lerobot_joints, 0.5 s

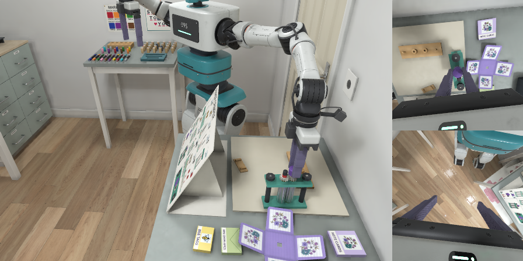R joints 128 34 -92 107 -54 99 -105, 355 -116 1167, 0 0 -100, 0 100 0, 128. L joints -19 103 -7 48 -62 79 98, 296 759 953, 0 0 -100, 63 78 0, 29. Torso joints 378. Base. Camera 925 1124 1539, -49 -68 -55, -80 61 -3
{"right_j1.pos": 127.9, "right_j2.pos": 34.0, "right_j3.pos": -91.9, "right_j4.pos": 106.6, "right_j5.pos": -54.2, "right_j6.pos": 98.9, "right_j7.pos": -105.0, "right_grip.pos": 100, "left_j1.pos": -19.1, "left_j2.pos": 103.0, "left_j3.pos": -7.5, "left_j4.pos": 48.1, "left_j5.pos": -62.0, "left_j6.pos": 79.1, "left_j7.pos": 98.0, "left_grip.pos": 23, "t1.pos": 378.0, "forward.pos": 0.0, "left.pos": 0.0, "turn_left.pos": 0.0}

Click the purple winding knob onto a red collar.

{"right_j1.pos": 127.8, "right_j2.pos": 33.9, "right_j3.pos": -92.0, "right_j4.pos": 106.6, "right_j5.pos": -54.2, "right_j6.pos": 98.9, "right_j7.pos": -105.0, "right_grip.pos": 100, "left_j1.pos": -20.3, "left_j2.pos": 103.3, "left_j3.pos": -6.5, "left_j4.pos": 47.3, "left_j5.pos": -61.6, "left_j6.pos": 79.5, "left_j7.pos": 97.6, "left_grip.pos": 35, "t1.pos": 378.5, "forward.pos": 0.1, "left.pos": 0.0, "turn_left.pos": 0.0}
